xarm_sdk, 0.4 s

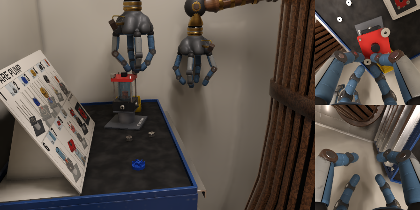R 203 -332 103, 0 0 -100, 89 -45 0, 66, tips 0 -43 179, 42 0 179, 0 42 179, -42 0 179. L 443 -200 196, 0 0 -100, 99 16 0, 27, tips 0 23 178, 23 -1 178, 0 -23 178, -23 0 178. Base. Camera 490 804 382, -11 -94 -31, -99 13 -2
right.set_servo_cartesian([203.0, -332.1, 103.4, -179.9, 0.1, 63.2])
right.set_gripper_position(285)
right.move_thumb(0.0, -42.8, 179.0)
right.move_index(42.5, 0.0, 178.8)
right.move_middle(0.0, 42.4, 178.8)
right.move_ring(-42.4, 0.0, 178.8)
left.set_servo_cartesian([442.6, -199.9, 195.8, 179.9, -0.1, 99.3])
left.set_gripper_position(117)
left.move_thumb(0.0, 23.2, 178.3)
left.move_index(23.3, -0.6, 178.4)
left.move_middle(-0.3, -23.2, 178.5)
left.move_ring(-23.3, -0.4, 178.5)
base.move(0.0, 0.0, 0.0)

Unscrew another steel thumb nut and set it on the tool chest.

right.set_servo_cartesian([202.9, -332.0, 103.5, -179.9, 0.0, 63.2])
right.set_gripper_position(287)
right.move_index(43.1, 0.0, 179.4)
right.move_middle(0.0, 43.1, 179.4)
right.move_ring(-43.1, 0.0, 179.4)
left.set_servo_cartesian([443.3, -199.5, 192.5, 179.9, -0.2, 53.8])
left.set_gripper_position(98)
left.move_thumb(0.0, 19.2, 178.3)
left.move_index(19.3, 0.4, 178.4)
left.move_middle(-0.3, -19.2, 178.5)
left.move_ring(-19.3, -0.4, 178.5)
base.move(0.0, 0.1, 0.0)
